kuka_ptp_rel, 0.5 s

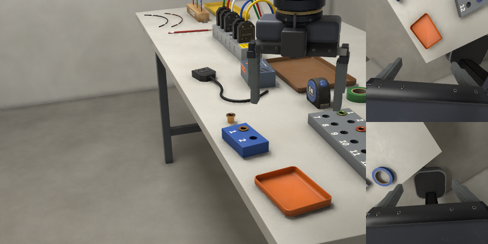R joints -38 35 -3 82 -15 75 40, 445 11 269, 0 0 -100, 0 -100 0, 110. L joints 65 2 -2 101 -9 59 -64, 182 568 206, 0 0 -100, 0 -100 0, 110. Torso joints 523. Camera -483 474 488, 83 35 -43, 36 -93 -6

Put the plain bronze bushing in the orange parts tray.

R: PTP_REL {A1 -0.04, A2 0.13, A3 0.01, A4 -0.21, A5 0.01, A6 0.19, A7 0.02}
L: PTP_REL {A1 -0.64, A2 1.21, A3 0.17, A4 -0.56, A5 0.16, A6 -2.06, A7 5.30}
L: GRIP(101.0)
